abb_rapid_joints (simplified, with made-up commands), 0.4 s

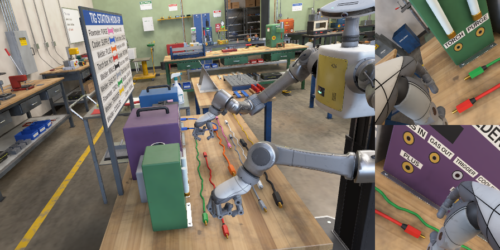R joints 42 27 -42 104 18 -91 58, 686 -119 85, 0 0 -100, 100 -5 0, 15, tips 16 29 122, 18 73 124, 7 47 80, -11 44 71. L joints 29 64 -31 99 48 -61 37, 683 466 86, 0 0 -100, -100 -4 0, 15, tips 16 -29 122, 18 -73 124, 7 -47 80, -11 -43 71. Torso joints 797. Base. Camera 785 1120 650, -2 -93 -36, -99 5 -9
T_ROB_R: MoveAbsJ [41.6,27.0,-42.5,103.5,18.4,-91.1,57.7], v10, fine, tool0;
T_ROB_R: g_MoveTo 15.5;
T_ROB_R: Set_thumb [16.1,28.7,122.2];
T_ROB_R: Set_index [17.8,73.3,123.6];
T_ROB_R: Set_middle [7.0,47.4,79.7];
T_ROB_R: Set_ring [-10.9,43.5,71.1];
T_ROB_L: MoveAbsJ [29.1,63.8,-31.2,98.7,47.6,-60.8,36.9], v10, fine, tool0;
T_ROB_L: g_MoveTo 15.1;
T_ROB_L: Set_thumb [16.1,-28.6,122.2];
T_ROB_L: Set_index [17.9,-73.2,123.9];
T_ROB_L: Set_middle [7.1,-46.6,79.6];
T_ROB_L: Set_ring [-10.8,-43.3,71.1];
Set_torso [796.9];
Set_base [0.0,0.0,0.0];

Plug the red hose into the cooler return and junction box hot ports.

T_ROB_R: MoveAbsJ [40.2,25.5,-46.0,99.4,16.2,-85.0,58.1], v150, fine, tool0;
T_ROB_R: g_MoveTo 13.2;
T_ROB_R: Set_thumb [16.3,29.9,122.1];
T_ROB_R: Set_index [17.8,71.9,123.6];
T_ROB_R: Set_middle [7.0,47.5,79.8];
T_ROB_R: Set_ring [-11.0,43.9,71.2];
T_ROB_L: MoveAbsJ [27.9,59.7,-33.4,97.0,43.0,-58.7,37.7], v150, fine, tool0;
T_ROB_L: g_MoveTo 13.8;
T_ROB_L: Set_thumb [16.1,-29.6,122.2];
T_ROB_L: Set_index [17.9,-72.2,123.9];
T_ROB_L: Set_middle [7.1,-46.6,79.7];
T_ROB_L: Set_ring [-10.8,-43.4,71.1];
